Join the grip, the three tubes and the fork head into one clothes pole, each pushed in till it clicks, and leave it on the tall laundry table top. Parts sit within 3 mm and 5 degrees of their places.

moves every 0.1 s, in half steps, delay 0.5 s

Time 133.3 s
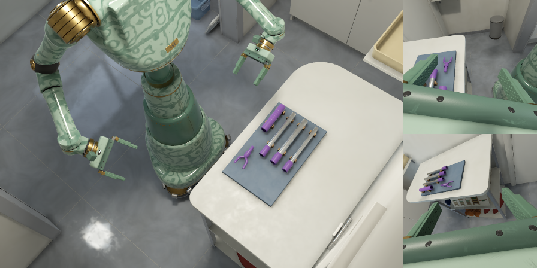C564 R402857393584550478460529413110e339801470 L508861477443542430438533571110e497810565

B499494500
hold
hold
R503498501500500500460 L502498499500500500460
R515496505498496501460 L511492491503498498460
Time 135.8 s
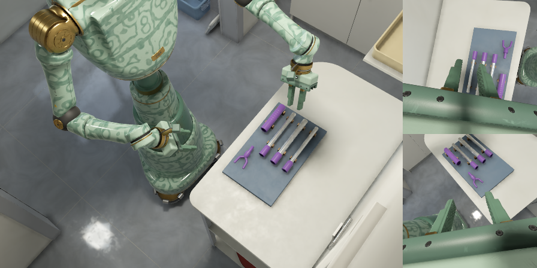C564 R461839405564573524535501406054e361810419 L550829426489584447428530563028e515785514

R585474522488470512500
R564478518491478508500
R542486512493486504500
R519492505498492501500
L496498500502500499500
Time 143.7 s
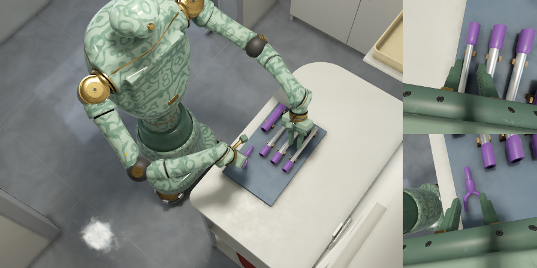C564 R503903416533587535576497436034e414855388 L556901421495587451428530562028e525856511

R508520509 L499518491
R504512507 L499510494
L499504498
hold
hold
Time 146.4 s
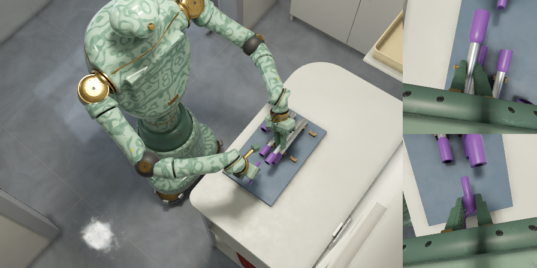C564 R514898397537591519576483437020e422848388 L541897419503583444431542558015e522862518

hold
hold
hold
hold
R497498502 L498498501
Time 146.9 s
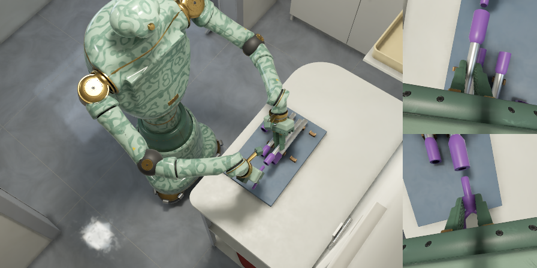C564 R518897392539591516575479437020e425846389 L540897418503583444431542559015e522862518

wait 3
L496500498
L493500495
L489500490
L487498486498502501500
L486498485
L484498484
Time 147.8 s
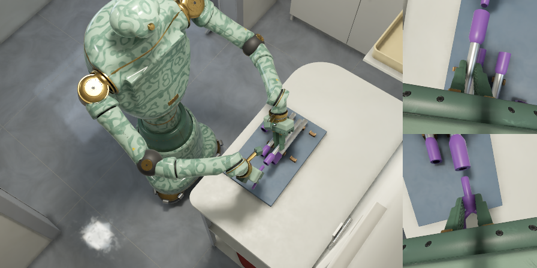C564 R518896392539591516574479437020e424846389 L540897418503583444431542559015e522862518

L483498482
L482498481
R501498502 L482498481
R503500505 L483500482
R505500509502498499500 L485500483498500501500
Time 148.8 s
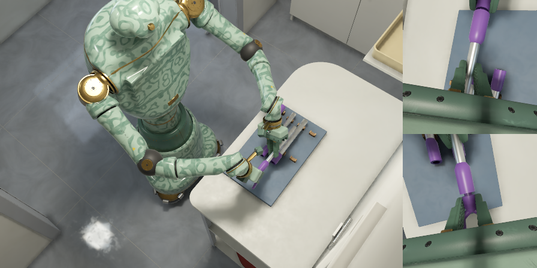C564 R518897392539591516575480437020e425846390 L534897410502582443431542559015e519863511

R514494529 L474496480
R512494525 L478496485
R507494519507498496500 L486496492496502505500
R502496511505498497500 L492498498498502504500
R498496504503500498500 L497498502
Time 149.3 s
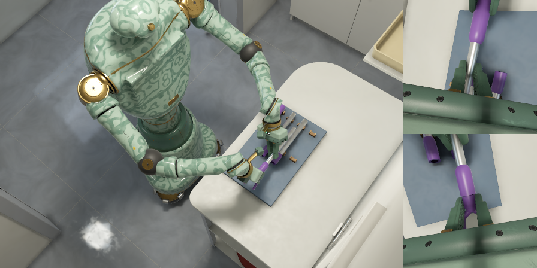C564 R518897392539591515574479437020e425846390 L534897409503583444431543559015e519863510

R495498499 L500500504
L500498504498500501500
hold
R497498495500500500500
hold
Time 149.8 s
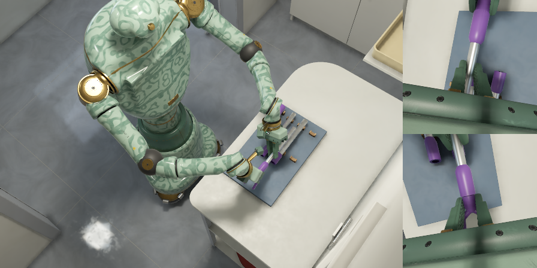C564 R518897392538591516575479437020e425846390 L533897410503583444431542559015e519863511

L498498501500500500500
hold
hold
hold
L498498501
hold
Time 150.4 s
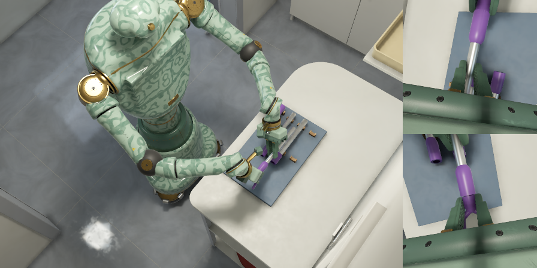C564 R518896392539591517575479437020e424846389 L533897410502582443431542559015e519863511

hold
hold
L499498503500500500510
L499498503500500500508
L501498502500500500512
R498498501 L501492506
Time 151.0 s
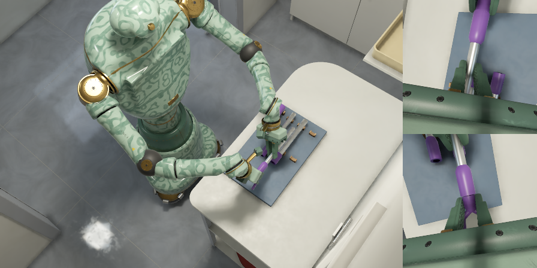C564 R517896392539591517575480437020e424846389 L533897409502583444431542559015e519863510

R497498499 L503482517
R485500486 L501470534501502502500
R472500468 L494462550502502503500
R454498446 L488466563505500509500
R440498429 L482480573511500515506
R431500418502500499500 L481502567515500517500
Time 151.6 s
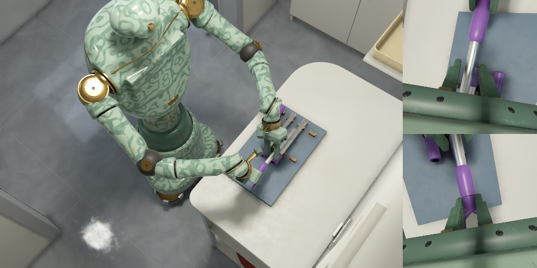C564 R517896391539591516575479437020e424846389 L533896410502583444431542559032e519863511

R429500414 L482522552514500515500
R430500416 L487540529509500511500
R434500423 L491554505
R447500438 L495552491
R466500457 L498540492
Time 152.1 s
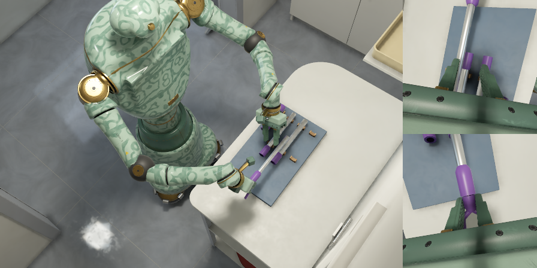C564 R510896383539591516575479437020e416847384 L532889421499584446429537560038e524861522

R482498478 L500520496
R493498492 L497508499
hold
hold
hold
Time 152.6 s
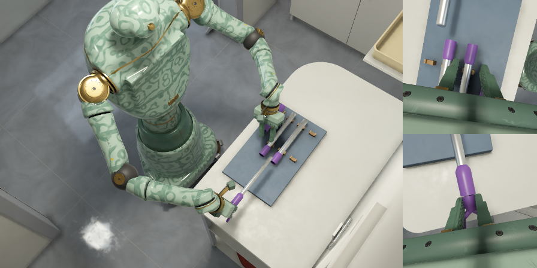C564 R491897361540590517575479437020e402846377 L529899429491587452426526562038e523864526

hold
hold
R499498503 L503498501
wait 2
R500498500 L498500501
L496506498
L496514493
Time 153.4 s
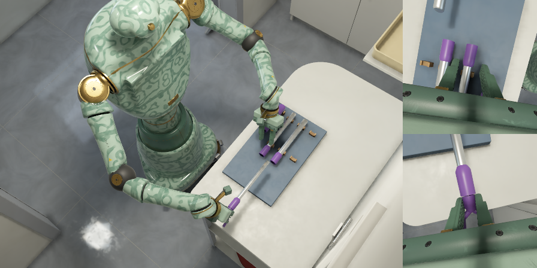C564 R489897358539590517575479437020e401846377 L528902429491587452426526562038e521865525

L495526487503500501500
L493532481
L492532479
L495530484
L495526487
L497522490
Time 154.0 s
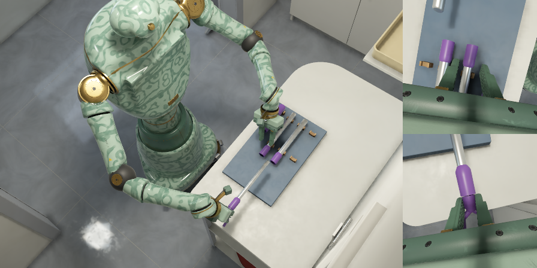C564 R489897358539590517575479437020e401846377 L528903428491588452426526562038e521865524

L498516492
L499510494
hold
hold
hold
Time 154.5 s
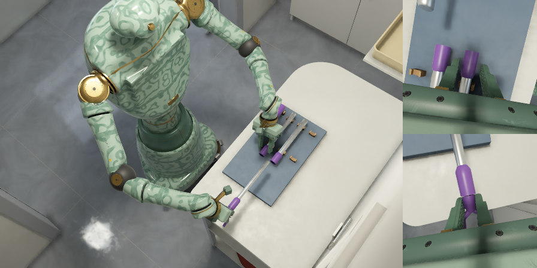C564 R489897358539590517575479437020e401846377 L527912423490588454426525563038e518868519

L500498500500500500462
hold
hold
hold
hold
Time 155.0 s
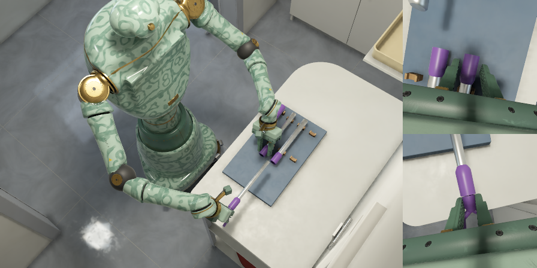C564 R489897358539590517575479437020e401846377 L527914422491588453426525562038e517868518

hold
L498492501
L498482501
L503464498498500497500
L509448492496502493500
L520438479491502489500
L529440467486500485500
L530454457486500485500
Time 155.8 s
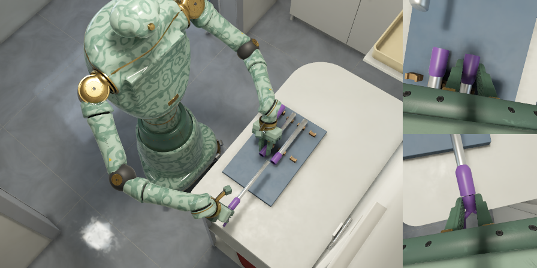C564 R489897358539590517575479437020e401846377 L527914422490588453426525562025e517868518

L525468455489500485500
L512482465492500491500
L502492480
L498498492
L497498499
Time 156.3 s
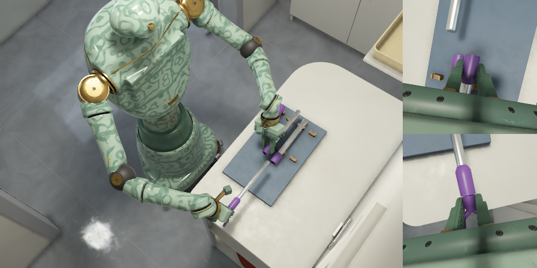C564 R489897358539590517575479437020e401846377 L530901418496585448429534561025e520865516

hold
hold
hold
hold
L499500498
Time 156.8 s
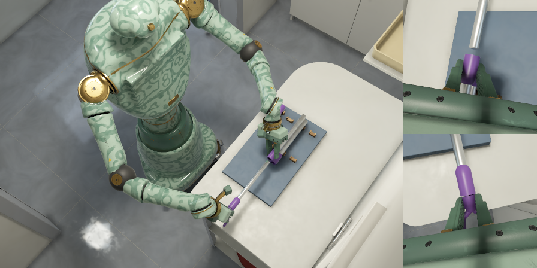C564 R489897358539590517575479437020e401846377 L534897410502582443431542559025e519863511

L496500493
L493500488
L490500487
L486500485
L485498483
L483498482
L482498481
R502498503 L483498482
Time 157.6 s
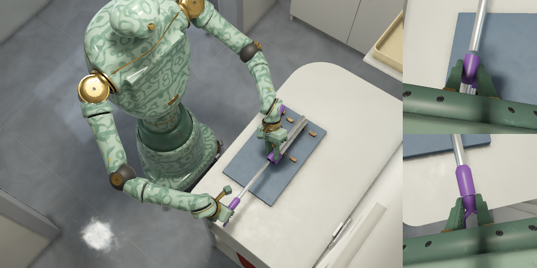C564 R489897358539590517575479437020e401846377 L533897409502582443431542559025e519863510

R504498507 L485498483
R506498510501500497500 L486498485498500501500
R511498515502500496500 L485498486
R515498521505498497500 L481498483497502502500
R520498526 L477496481
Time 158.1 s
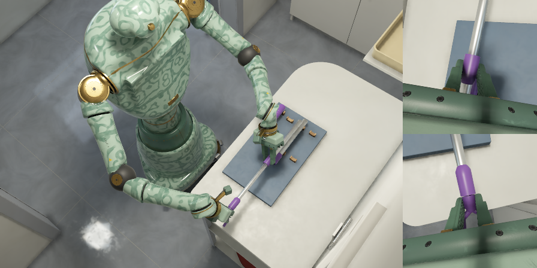C564 R489897358539590517575479437020e401846377 L529897404502582443431542559025e517863506

R522498529 L474496480496504505500
R521498527506498494500 L473494478
R518496527 L475494482
R515496521 L479494487
R509498516504496495500 L485494495495502503500
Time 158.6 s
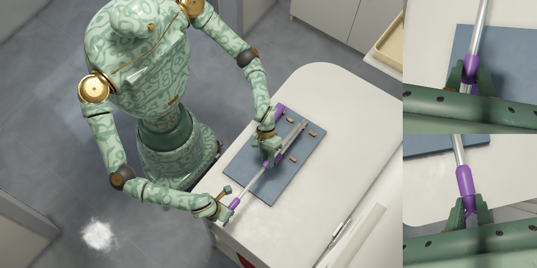C564 R489897358539591516574479436020e401846377 L528898402503583444431542558025e515863503

R504498507502498496500 L493496500
R498500501 L497498502
R496500498502500499500 L500498504
R496498498 L500498504498500501500
hold
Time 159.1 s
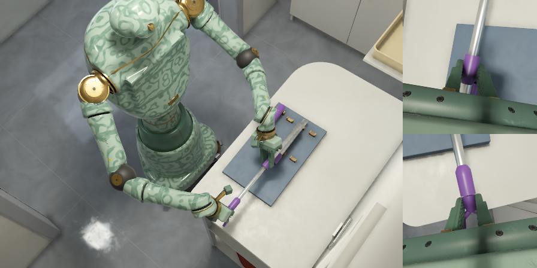C564 R489897358539591516574479436020e401846377 L528898402503583444431542559025e515863503

hold
hold
R496498498500500500510
R496498498500500500508
hold
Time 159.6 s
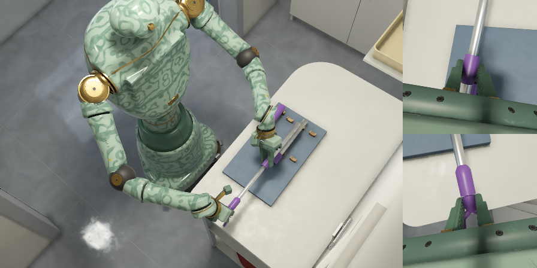C564 R489897358539590516574479437020e401846377 L527897402502582443431543559025e516863504

L501498502
R504500507502500499518
R516502519
R532502539502500499500
R550504561503500498500
R562504575504498495500
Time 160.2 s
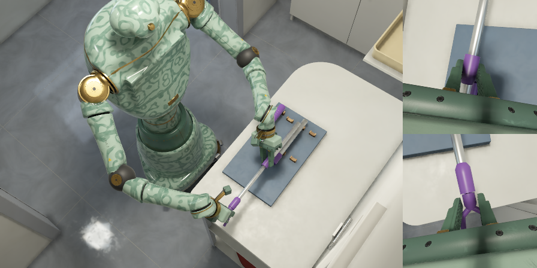C564 R489897358539591516575479437028e401846377 L528898402502582443431543559025e516863504

R568506581
R569506582502498496500
R567504579504500495500
R556502567505500497488
R541502550
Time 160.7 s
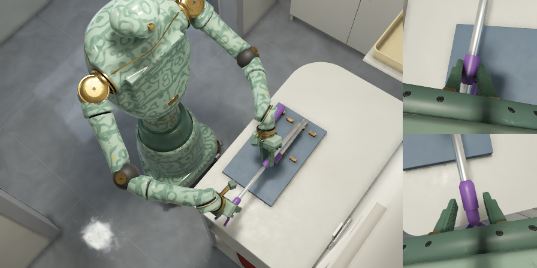C564 R494897363540590517574479436046e405847379 L528898402503582443431543559025e516863504

R523500528
R510500513 L498498501
R500498504501500497500
hold
R497498499500500500466
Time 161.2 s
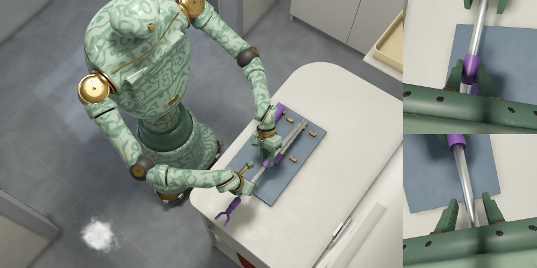C564 R511899383543588521574479436044e418849387 L528898402503582443431543559025e516863504

hold
hold
hold
hold
hold
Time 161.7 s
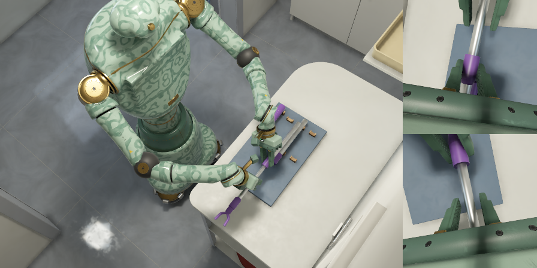C564 R516899388543587522574479436034e421849388 L528898402502582443431543559025e516863504

L500498500500500500510
L500498500500500500508
hold
hold
L499494505500500500509
R499498498 L498484513
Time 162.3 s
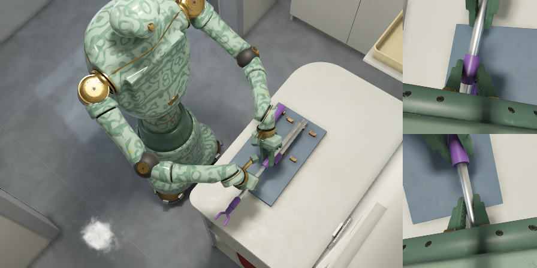C564 R516899388543587522574479436014e421849389 L528898402502582443431543559025e516863504

R491498489 L500472523
R478498474 L504464535501500502500
R460498456 L512464544505500504500
R445498437 L524472549507500508500
R436498426 L533486552509500511500
R433498421 L538498552510500513500
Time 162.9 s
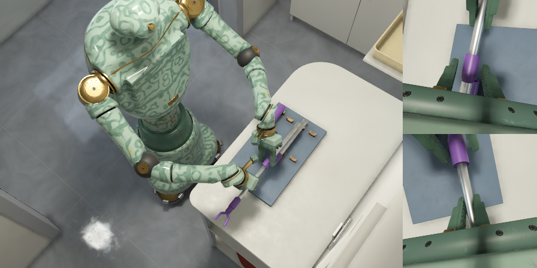C564 R516899388543588522574480436014e421849389 L528896403502582443431542559042e516863505

R434498423502498499500 L534508545511500510500
R432498419 L526522533510500508500
R433498421 L515536514
R439498427 L506548499502500503500
R448498440 L500546493
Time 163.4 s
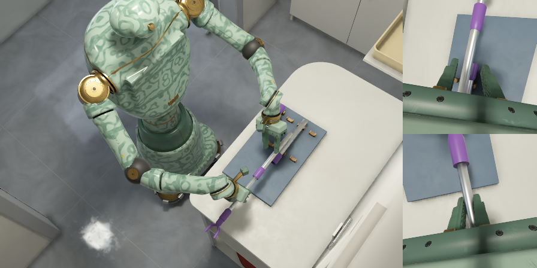C564 R506899378543587522574479436014e411849383 L531889413499584446429538560042e522860513

R464500458 L500534493
R479498475 L500518496
R490498492
R497498499 L498500501
hold
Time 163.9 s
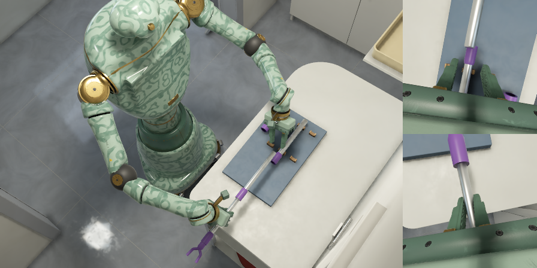C564 R488899355544587523575479437014e401848378 L538896421493587452427528562042e523860516

hold
hold
L500506496
L499516491
L496528486
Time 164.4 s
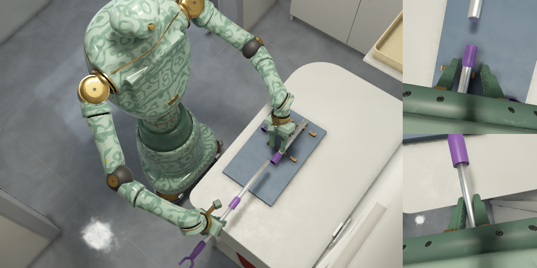C564 R482899349543587523575479437014e398847376 L538901420493587452427528562042e521862514

L497534483
L496536481
L497530483
L498526485
L498522489
L498516492
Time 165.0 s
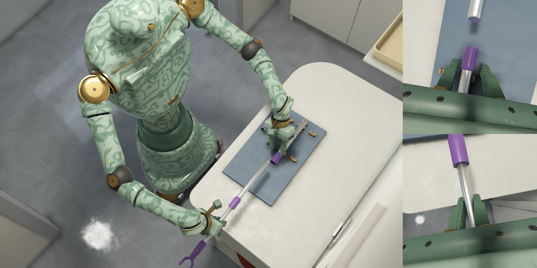C564 R482899349543587523575479437014e398847376 L538905417493587452427528562042e520863513

L499510494
hold
hold
hold
L499500503500500500460
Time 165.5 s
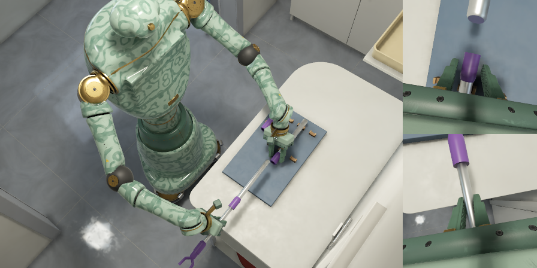C564 R482899349543587523575479437014e398847376 L538913413493587452427528562042e517864508

L498500501500500500460
L498500501500500500473
hold
hold
hold
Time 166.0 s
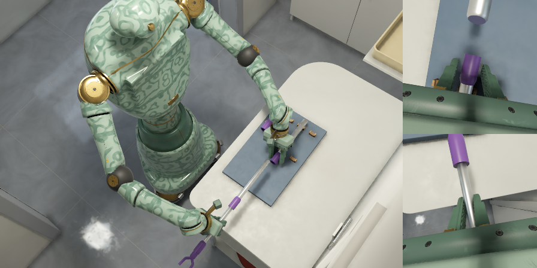C564 R482899349543587523575479437014e398847376 L538914413493587452427528562039e516864507

L500494500
L500486500
L500470500498500497500
L498456501496500493500
L495444499492500491500
L490440494490500487500
L486448492490500487500
L482460490491500489500
L482476490493500492500
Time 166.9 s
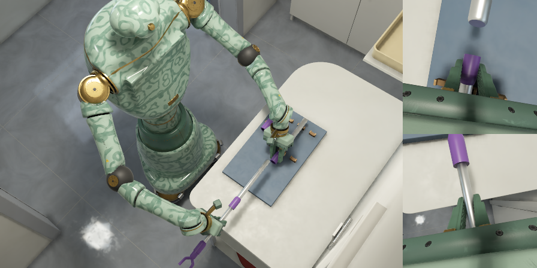C564 R482899349543587523575479437014e398847376 L538911413493587452427529562027e517864507

L488490491
hold
hold
hold
L496498498
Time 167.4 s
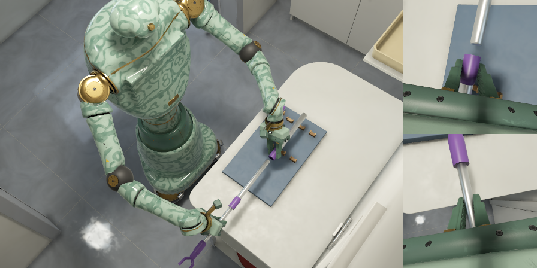C564 R482899349543587523575479437014e398847376 L535898411502583445430541559027e519864511

L493500495
L490502492500502500500
L489502490
L487500486
L484498484
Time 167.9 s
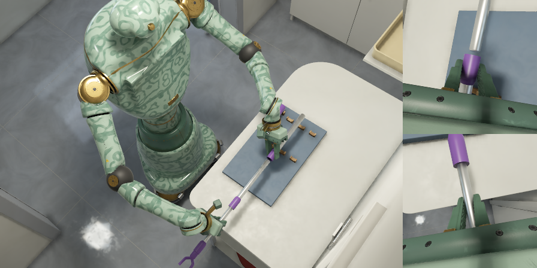C564 R482899349543587523575479437014e398847376 L533897410503583444431542558027e518864511

L482498481
L482498481
R502498503 L485498483
R505498509 L486498485498500501500
R507498512 L488498488
